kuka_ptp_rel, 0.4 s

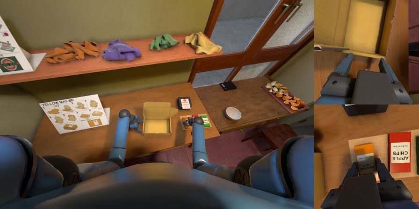R joints 12 -2 87 8 -65 -22, 495 -274 30, 37 5 -93, 14 -99 0, 55. L joints 1 1 93 23 -94 -89, 440 134 82, 0 -39 -92, -100 0 0, 79. Torso joints 819. Base. Head 0 56. Camera 100 -1 913, 56 0 -83, 0 -100 0

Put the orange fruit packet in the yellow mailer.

R: PTP_REL {A1 -2.21, A2 -1.58, A3 17.81, A4 -1.66, A5 -15.63, A6 4.97}
R: GRIP(53.6)
L: PTP_REL {A1 0.01, A2 0.03, A3 -0.05, A4 0.00, A5 0.00, A6 -0.01}
L: GRIP(79.5)
